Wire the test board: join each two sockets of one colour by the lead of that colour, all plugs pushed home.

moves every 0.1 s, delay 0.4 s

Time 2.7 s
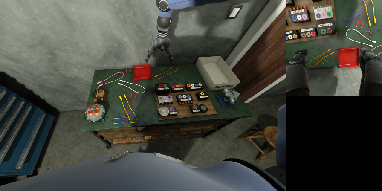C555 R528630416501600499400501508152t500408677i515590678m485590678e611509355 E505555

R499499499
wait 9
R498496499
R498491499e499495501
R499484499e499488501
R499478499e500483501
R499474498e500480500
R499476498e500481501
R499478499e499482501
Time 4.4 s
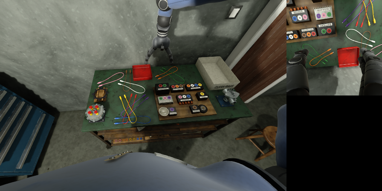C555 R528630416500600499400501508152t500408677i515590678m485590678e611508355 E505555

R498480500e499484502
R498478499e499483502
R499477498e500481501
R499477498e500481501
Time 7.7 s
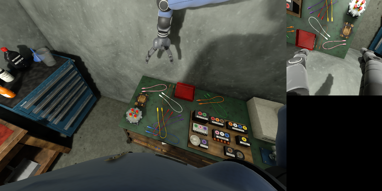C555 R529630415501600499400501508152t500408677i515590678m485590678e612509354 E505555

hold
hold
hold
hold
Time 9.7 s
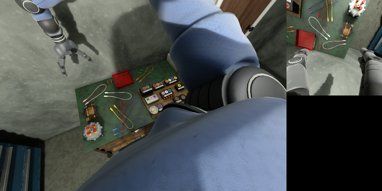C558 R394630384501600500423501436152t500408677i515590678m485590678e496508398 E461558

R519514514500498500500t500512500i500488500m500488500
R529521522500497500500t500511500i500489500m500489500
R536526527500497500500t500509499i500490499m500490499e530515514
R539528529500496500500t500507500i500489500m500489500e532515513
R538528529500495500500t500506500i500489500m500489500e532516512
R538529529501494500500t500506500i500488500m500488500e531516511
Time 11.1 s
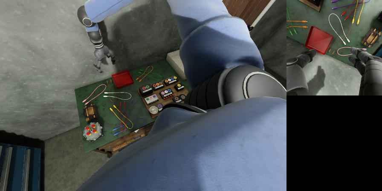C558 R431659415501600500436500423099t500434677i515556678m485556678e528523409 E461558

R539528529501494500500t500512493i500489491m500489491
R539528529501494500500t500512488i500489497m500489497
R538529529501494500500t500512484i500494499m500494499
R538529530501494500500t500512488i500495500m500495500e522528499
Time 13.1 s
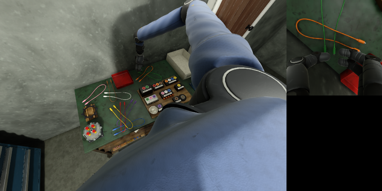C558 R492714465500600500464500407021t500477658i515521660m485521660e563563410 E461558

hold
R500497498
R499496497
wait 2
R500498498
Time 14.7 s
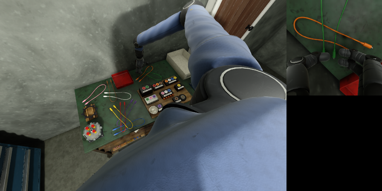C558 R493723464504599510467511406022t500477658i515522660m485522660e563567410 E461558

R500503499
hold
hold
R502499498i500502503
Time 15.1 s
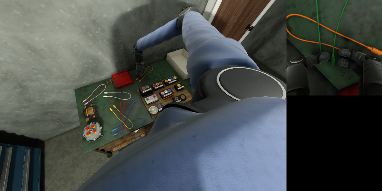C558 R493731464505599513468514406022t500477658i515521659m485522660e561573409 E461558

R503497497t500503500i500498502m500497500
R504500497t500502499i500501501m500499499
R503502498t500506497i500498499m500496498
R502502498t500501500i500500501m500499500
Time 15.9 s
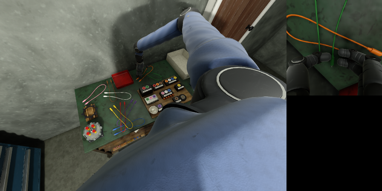C558 R494731463505599513468514406015t500481657i515519657m485519659e562574409 E461558

Rt500504500i500503502m500496500
Rt500504500i500503502m500495500
Rt500504500m500495500
Rt500501500m500495500
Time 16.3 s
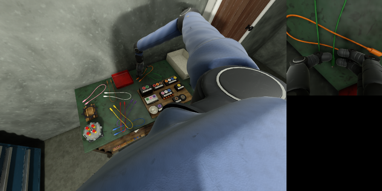C558 R493731463505599513468514406011t500483659i515517658m485516660e562574410 E461558

Rt500502498i500499502m500498499
Ri500499501
Rt500503498
Rm500498499
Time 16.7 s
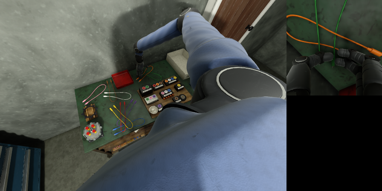C558 R494731464505599513468514406006t500487659i515518658m485512660e561574410 E461558

Ri500499501
Rt500503498i500498501
R502500499500500500500m500497498
R501499496497500501500t500504498i500498501m500496498
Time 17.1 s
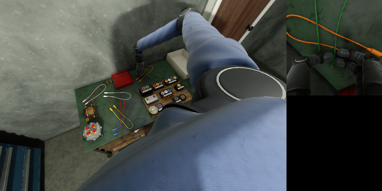C558 R493731463505599513468514406005t500487658i515517658m485511660e561574410 E461558

R499497493494500503500i500498501
R499498493492500503500t500505497i500499501m500495498
R499500495492500503500t500506497i500499501m500494498
R498501497495500502500i500499500
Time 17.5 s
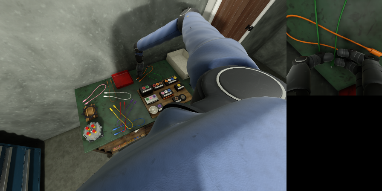C558 R494731463505599512468513406004t500487658i515516657m485511660e561574410 E461558

R499500497t500507497i500499500m500493497
R500497497i500498500
R500494498t500508496m500492497
R500490499t500508495i500497499m500491496
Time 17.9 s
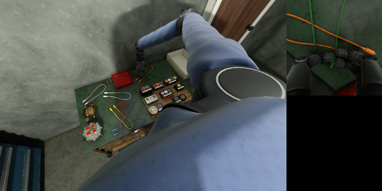C558 R493732461500600501467501405001t500489658i515513658m485511660e561575409 E461558

R500486498
R500478497t500509494i500496498m500489495
R500468495e507482501
R502456486t500510494
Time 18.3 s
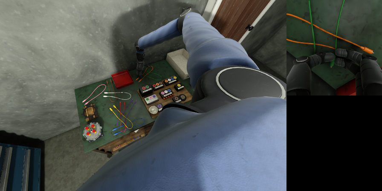C558 R493730460500600500467500405000t500490658i515512658m485511660e562575409 E461558

R503449476t500509495i500498499m500490495
R504448467t500508496i500499500m500491496
R504450461t500509495i500498499m500490495
R504453458t500510493i500496498m500488494e526480494
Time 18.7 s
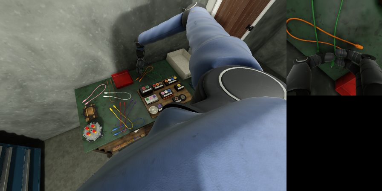C558 R493720459500600500467500405000t500490658i515511658m485511661e566569409 E461558

R504455456t500511493m500487494e525481493
R504455457t500512492i500495497m500487493e524483492
R504451459498500500500
R503448464m500486493
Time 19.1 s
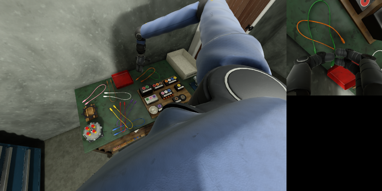C558 R495700447500600501467501405000t500490659i515511658m485511661e581558407 E461558

R503446470
R501441477e514481493
R500440484e511478494
R500438491e507480495
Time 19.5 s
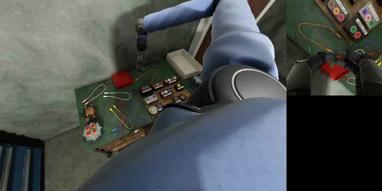C558 R497677427499600501467501405000t500491659i515510658m485512661e594549403 E461558

R499439495e506482496
R499449497e503482497
R499458498e500478497
R499463498e497473497
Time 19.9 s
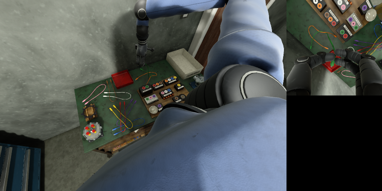C558 R498651419499600501468501405000t500491659i515510658m485512661e601540399 E461558

R498462498e497470496
R499460498e499468494
R500461498e500467492
R500459498e499467491
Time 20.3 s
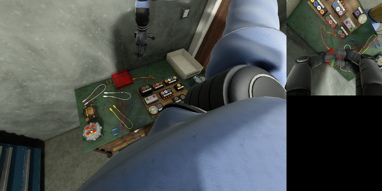C558 R498630418499600501467500405000t500491659i515510658m485512661e603531397 E461558

R499457499t500509494i500498499m500488495e498466490
R499455499t500506496i500501500m500491496e497464489
R499452498e497462487
R499449498499499500500t500507496i500499500m500490496e497459484
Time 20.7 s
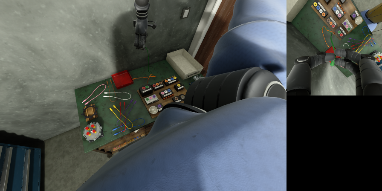C558 R498616418500600501467500406000t500491659i515510658m485512661e603517394 E461558

R499447498t500508495i500497499m500490495e496458482
R499446498500500499500t500507496i500498499m500491496e494458480
R499449498t500506496i500499499e493461480
R500459498t500507496i500499499e494470484
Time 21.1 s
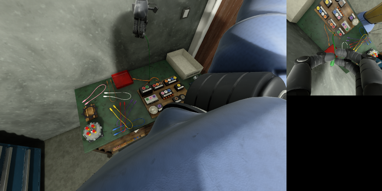C558 R498594418500600500467500405000t500490659i515511658m485511661e602500389 E461558

R500473499t500508494i500498498m500490495e496480489
R500487499t500509494i500497498m500489495e498492496
Rt500506496i500499499m500491496e500499500
hold
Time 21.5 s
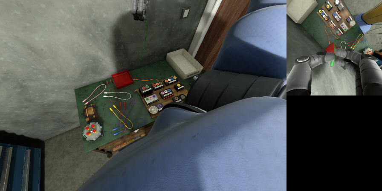C558 R498573419500600500468500405000t500490659i515511659m485511661e600481380 E461558

hold
hold
hold
R499498496
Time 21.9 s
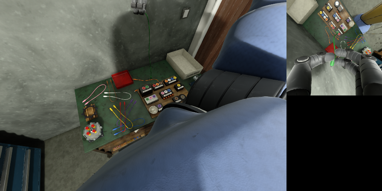C558 R498567419500600500467500405000t500490659i515511658m485511662e599476377 E461558

hold
hold
hold
hold
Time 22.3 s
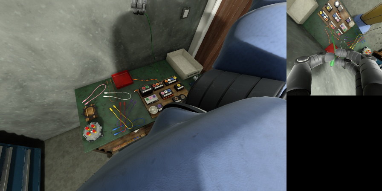C558 R498567419500600500467500405000t500490659i515511658m485511662e599475376 E461558

hold
hold
hold
hold
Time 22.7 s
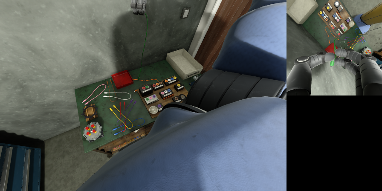C558 R498567418500600500468500405000t500490659i515511658m485511662e599475376 E461558

hold
hold
hold
hold
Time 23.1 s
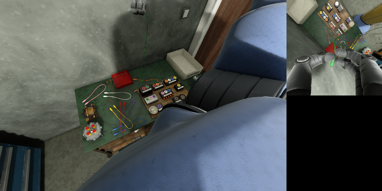C558 R498567418500600500467500405000t500490659i515511658m485511662e599475376 E461558

hold
hold
hold
hold
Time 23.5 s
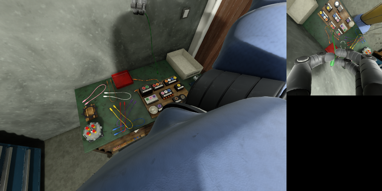C558 R498567418500600500467500405000t500490659i515511658m485511662e599475376 E461558

hold
hold
hold
hold
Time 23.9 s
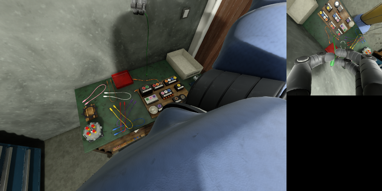C558 R498567418500600500467500405000t500490659i515511658m485511662e599475376 E461558

hold
hold
hold
hold
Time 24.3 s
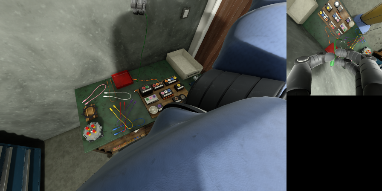C558 R498567418500600500467500405000t500490659i515511658m485511662e599475376 E461558

hold
hold
hold
hold
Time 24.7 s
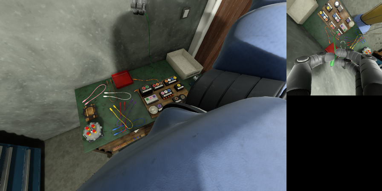C558 R498567418500600500467500405000t500490659i515511658m485511662e599475376 E461558

hold
hold
hold
hold
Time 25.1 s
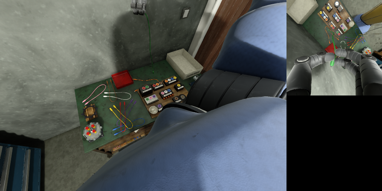C558 R498567418500600500467500405000t500490659i515511658m485511662e599475376 E461558

hold
hold
hold
hold
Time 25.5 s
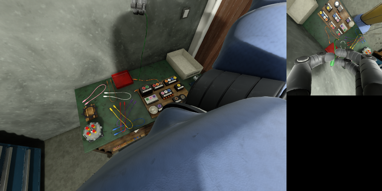C558 R498567418500600500467500405000t500490659i515511658m485511662e599475376 E461558

hold
hold
hold
hold
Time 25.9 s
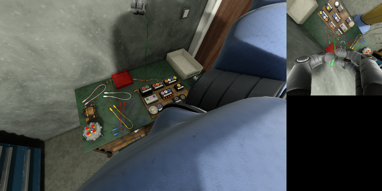C558 R498567418500600500467500405000t500490659i515511658m485511662e599475376 E461558

hold
hold
hold
hold
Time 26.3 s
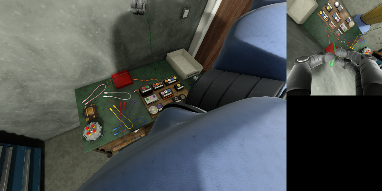C558 R498567418500600500467500405000t500490659i515511658m485511662e599475376 E461558

hold
hold
hold
hold
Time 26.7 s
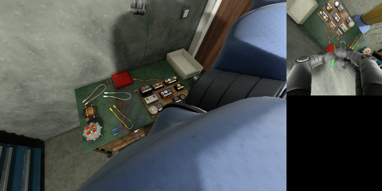C558 R498567418500600500467500405000t500490659i515511658m485511662e599475376 E461558

hold
hold
hold
hold
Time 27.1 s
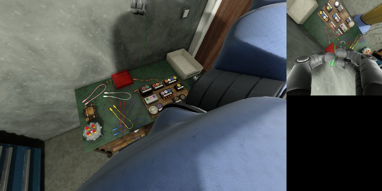C558 R498567418500600500467500405000t500490659i515511658m485511662e599475376 E461558

hold
hold
hold
hold
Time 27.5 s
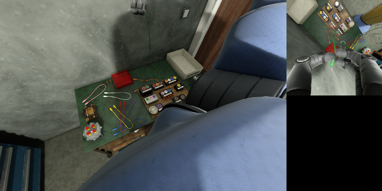C558 R498567418500600500467500405000t500490659i515511658m485511662e599475376 E461558

hold
hold
hold
hold
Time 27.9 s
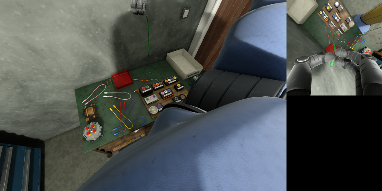C558 R498567418500600500467500405000t500490659i515511658m485511662e599475376 E461558

hold
hold
hold
hold
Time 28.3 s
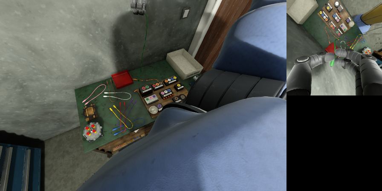C558 R498567418500600500467500405000t500490659i515511658m485511662e599475376 E461558

hold
hold
hold
hold
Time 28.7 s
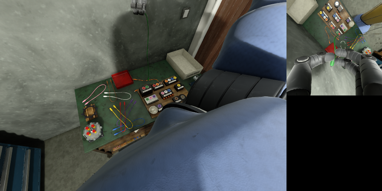C558 R498567418500600500467500405000t500490659i515511658m485511662e599475376 E461558

hold
hold
hold
hold
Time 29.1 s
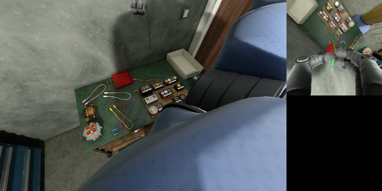C558 R498567418500600500467500405000t500490659i515511658m485511662e599475376 E461558

hold
hold
hold
hold
